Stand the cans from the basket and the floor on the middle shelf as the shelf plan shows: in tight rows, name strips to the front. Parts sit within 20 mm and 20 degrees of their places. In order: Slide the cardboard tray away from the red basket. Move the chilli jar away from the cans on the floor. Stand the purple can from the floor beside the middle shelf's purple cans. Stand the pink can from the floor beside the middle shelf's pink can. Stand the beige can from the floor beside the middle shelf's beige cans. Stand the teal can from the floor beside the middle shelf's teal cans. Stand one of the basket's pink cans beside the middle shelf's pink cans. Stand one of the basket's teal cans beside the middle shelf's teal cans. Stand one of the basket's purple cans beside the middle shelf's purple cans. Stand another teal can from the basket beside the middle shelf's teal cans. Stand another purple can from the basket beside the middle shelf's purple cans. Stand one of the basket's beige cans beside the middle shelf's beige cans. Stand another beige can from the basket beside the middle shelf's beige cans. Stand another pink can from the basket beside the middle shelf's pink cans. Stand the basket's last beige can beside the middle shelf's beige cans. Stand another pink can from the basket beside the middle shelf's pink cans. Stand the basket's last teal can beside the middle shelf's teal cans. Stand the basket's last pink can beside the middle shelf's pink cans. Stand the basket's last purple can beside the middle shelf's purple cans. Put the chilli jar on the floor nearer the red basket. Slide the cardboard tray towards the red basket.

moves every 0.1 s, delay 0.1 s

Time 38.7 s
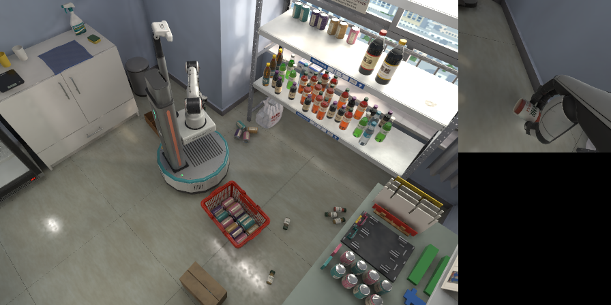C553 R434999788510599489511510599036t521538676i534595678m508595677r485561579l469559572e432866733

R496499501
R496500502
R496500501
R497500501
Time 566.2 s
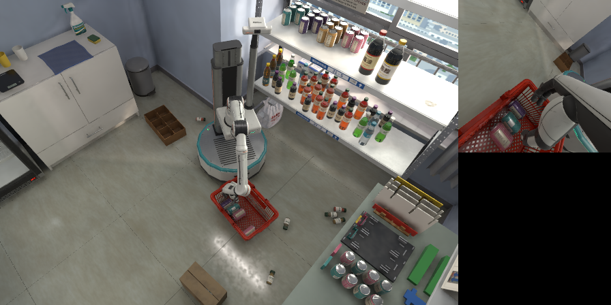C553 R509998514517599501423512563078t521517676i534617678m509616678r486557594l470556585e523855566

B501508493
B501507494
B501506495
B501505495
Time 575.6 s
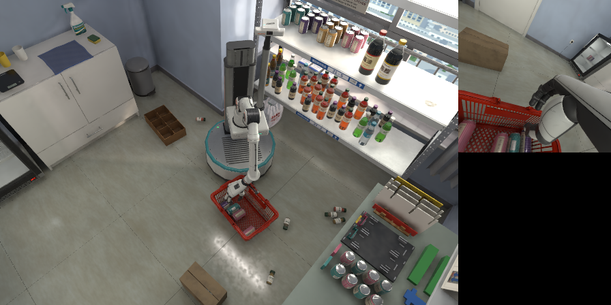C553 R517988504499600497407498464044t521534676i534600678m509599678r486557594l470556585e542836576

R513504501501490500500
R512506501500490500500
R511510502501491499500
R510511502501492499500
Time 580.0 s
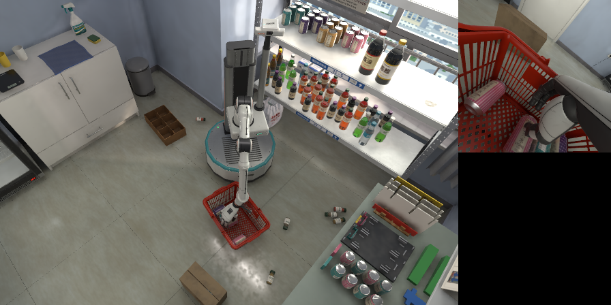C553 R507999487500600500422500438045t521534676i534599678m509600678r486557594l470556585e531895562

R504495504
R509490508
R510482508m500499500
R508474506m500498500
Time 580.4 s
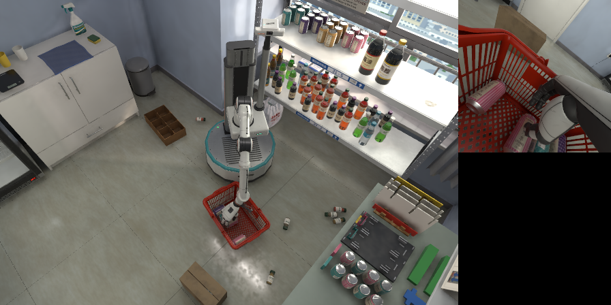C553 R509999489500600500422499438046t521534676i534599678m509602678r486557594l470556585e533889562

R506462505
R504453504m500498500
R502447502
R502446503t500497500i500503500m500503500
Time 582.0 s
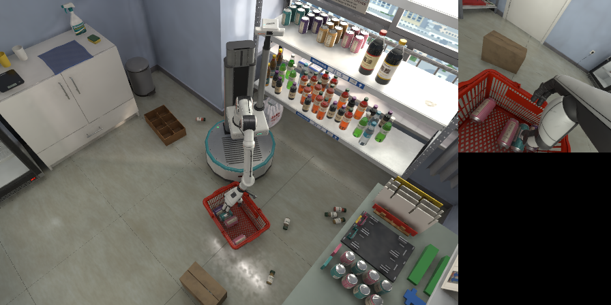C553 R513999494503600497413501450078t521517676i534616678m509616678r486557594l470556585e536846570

R499504505499509499500
R500505505499509498500
R500506505499509498500
R499507506499510499500
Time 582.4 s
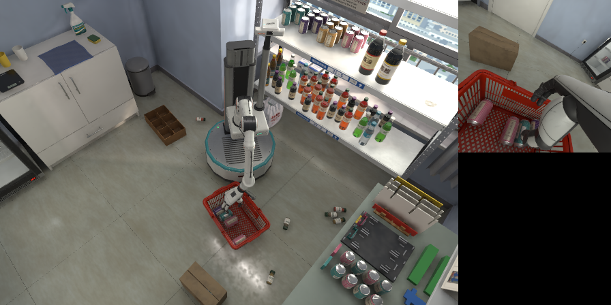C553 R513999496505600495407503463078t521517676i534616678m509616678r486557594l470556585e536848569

R499508506499510499500
R500509506499510499500
R500509507499510499500
R500510508499511499500
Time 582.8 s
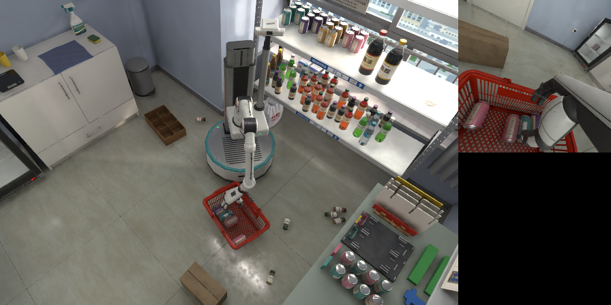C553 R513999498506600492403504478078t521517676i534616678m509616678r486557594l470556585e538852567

R500510507499511499500
R500510508500510499500
R500510509500510499500
R500509508499510499500
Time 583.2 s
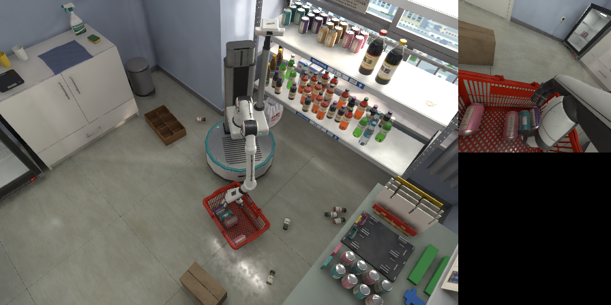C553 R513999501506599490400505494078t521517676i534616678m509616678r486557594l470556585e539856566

R500510510499511499500
R501510509499510499500
R501509509500510499500
R501509510500510499500
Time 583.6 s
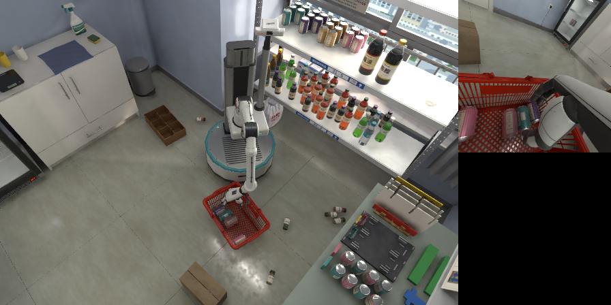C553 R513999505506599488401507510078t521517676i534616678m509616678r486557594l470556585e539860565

R502508510499510500500
R502508510500510500500
R502507510500509499500
R502505509500508499500
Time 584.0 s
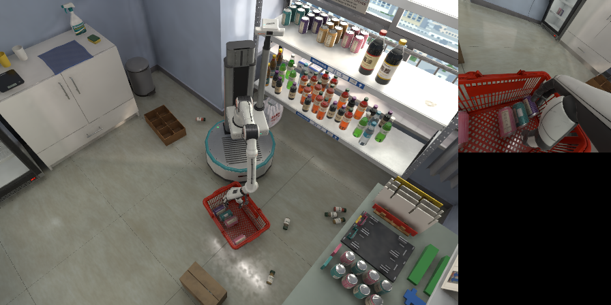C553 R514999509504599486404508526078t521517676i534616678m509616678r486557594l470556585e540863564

R502503507500507500500
R502501504500504500500
R501500502
hold
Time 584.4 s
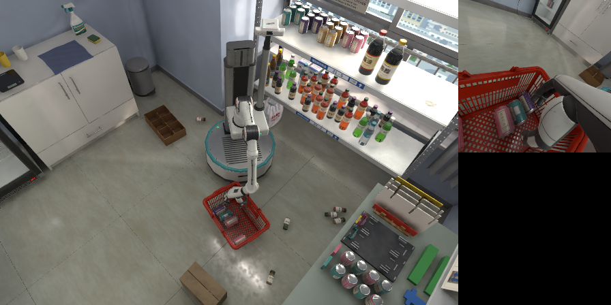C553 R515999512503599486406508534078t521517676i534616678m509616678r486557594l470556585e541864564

hold
B501502498
B504508492
B508516483
B512525474
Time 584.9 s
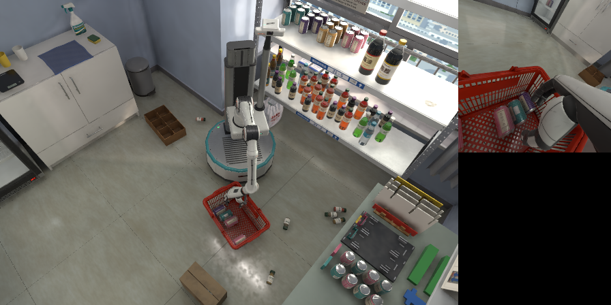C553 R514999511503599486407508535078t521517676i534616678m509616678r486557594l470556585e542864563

B517533466
B521540459
B524545452
B527550447
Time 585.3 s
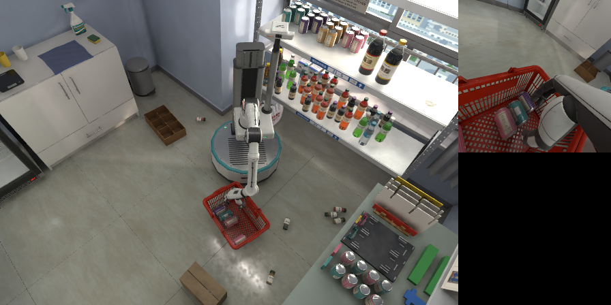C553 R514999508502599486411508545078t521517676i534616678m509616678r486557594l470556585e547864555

B529554443
B531558439
B532559437
B533559436
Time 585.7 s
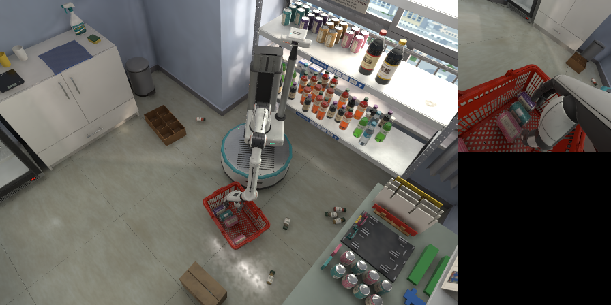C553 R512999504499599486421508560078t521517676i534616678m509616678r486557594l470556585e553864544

B533559437
B532557439
B530555441
B527551445
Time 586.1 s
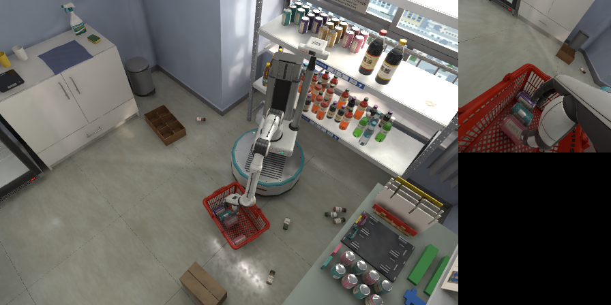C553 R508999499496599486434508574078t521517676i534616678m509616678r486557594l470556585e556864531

B524546451
B521539458
B518533465
B513525473
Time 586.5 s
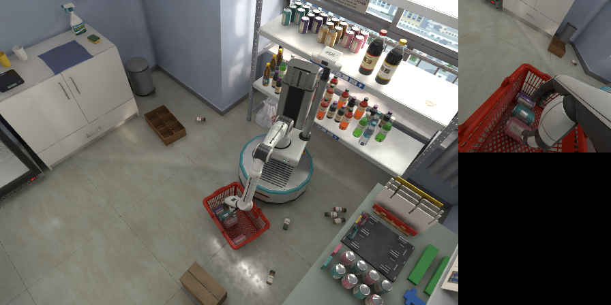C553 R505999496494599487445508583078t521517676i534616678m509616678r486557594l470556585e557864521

B508517482
B504509491
hold
hold
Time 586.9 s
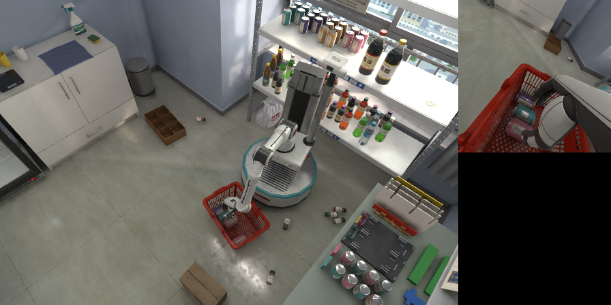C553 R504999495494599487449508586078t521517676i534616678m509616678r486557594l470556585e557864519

hold
R501500500
R501501499
R502502498
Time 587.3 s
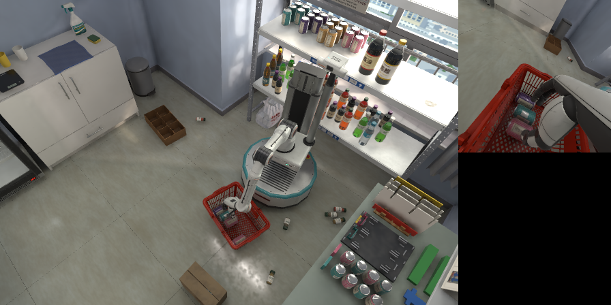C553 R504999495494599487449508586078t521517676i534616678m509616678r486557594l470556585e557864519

R502502497
R503502497
R503502497
R503503497
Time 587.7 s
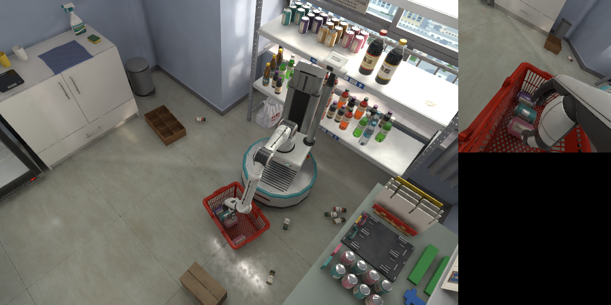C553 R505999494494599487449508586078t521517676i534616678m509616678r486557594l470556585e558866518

R503503497
R503503497
R503502497
R504502497500499500500
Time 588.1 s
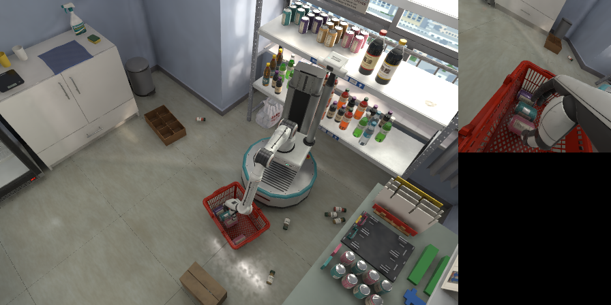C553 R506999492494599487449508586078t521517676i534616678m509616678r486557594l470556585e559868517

R504503497
R503503497
R503503497499500500500
R503502497
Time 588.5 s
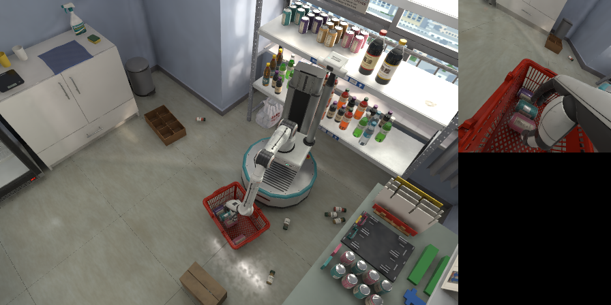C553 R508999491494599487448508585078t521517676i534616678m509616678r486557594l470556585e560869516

R503502498
R503503497
R503503497
R503502498
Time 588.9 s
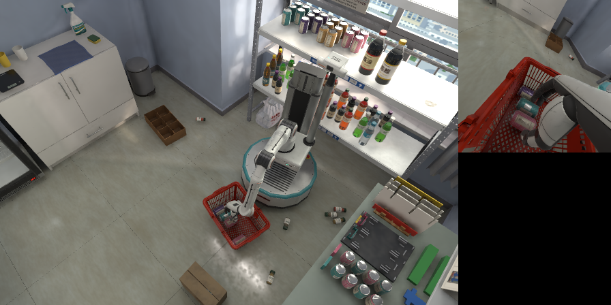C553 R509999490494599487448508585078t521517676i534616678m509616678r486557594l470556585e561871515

R503502498
R503503498
R502503498
R502503498
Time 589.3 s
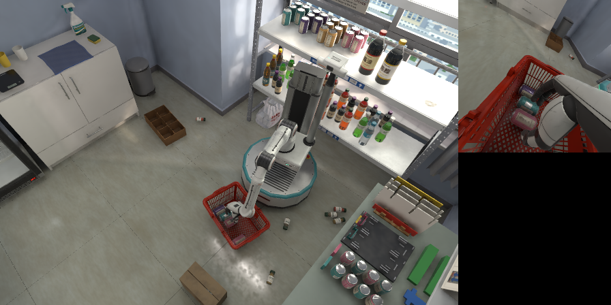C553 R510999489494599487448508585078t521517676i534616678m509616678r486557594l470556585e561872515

R502503499500499500500
R501503499
R501502499
R501502499
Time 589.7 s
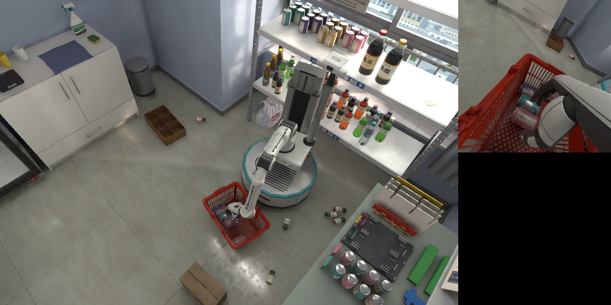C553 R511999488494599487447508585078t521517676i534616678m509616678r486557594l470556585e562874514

R501505499
R500517499
R499529499
R499529499
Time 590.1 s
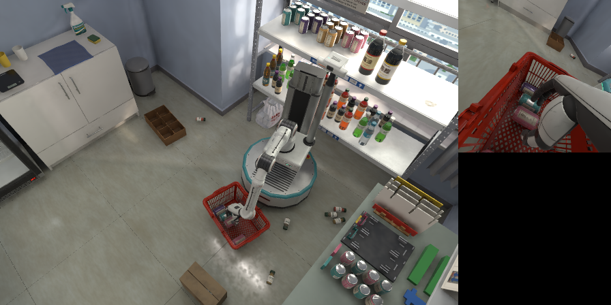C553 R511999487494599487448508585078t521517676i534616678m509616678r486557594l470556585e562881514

R500521498499500500500
R500510499
hold
hold
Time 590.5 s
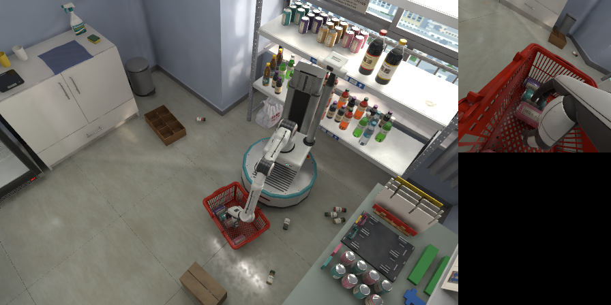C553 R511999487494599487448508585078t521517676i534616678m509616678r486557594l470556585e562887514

R500499500
R499501501
R496507505
R492515509500501500500
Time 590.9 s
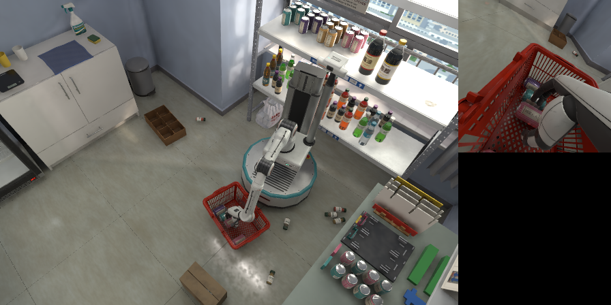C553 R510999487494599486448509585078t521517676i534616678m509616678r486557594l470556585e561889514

R490522512
R490525511
R494525506
R498523501
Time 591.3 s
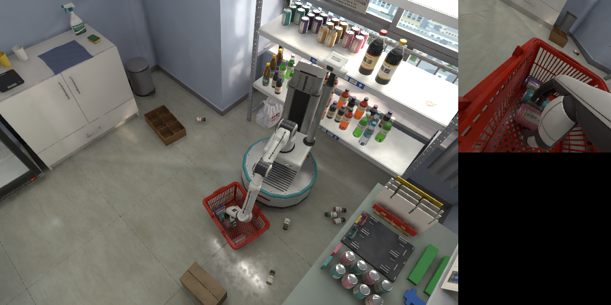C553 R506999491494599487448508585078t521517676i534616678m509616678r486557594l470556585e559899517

R503519496
R505514492
R505511491
R505510492
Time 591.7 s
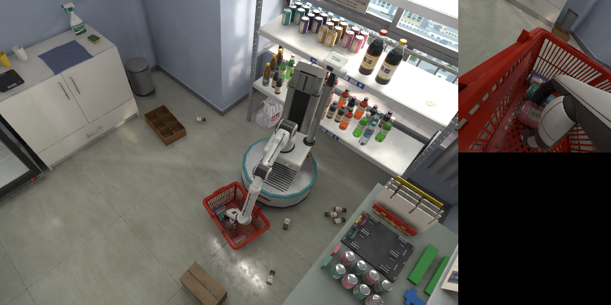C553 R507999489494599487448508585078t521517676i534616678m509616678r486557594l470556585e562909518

R505509494
R503508495
R502507496m500501499
R502507498
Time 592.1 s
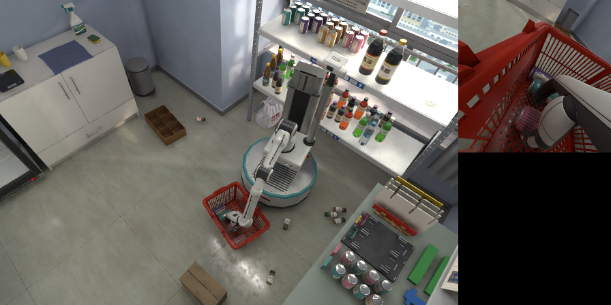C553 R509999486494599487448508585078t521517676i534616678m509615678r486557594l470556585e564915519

R501507498m500501500
R501507498t500504500i500497500m500498500
R501506497t500509500i500492500m500492500
R502505497t500512500i500488500m500488500
